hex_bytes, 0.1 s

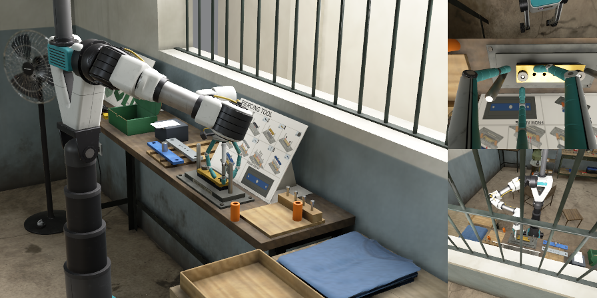R 9 846 2057, 0 100 0, -1 0 100, 59, tips 0 -36 199, 31 17 199, -31 18 200. Base. Camera 916, 0 34 94, 100 -1 0

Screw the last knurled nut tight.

800800800800800800A93800800800800800800800800800800800800
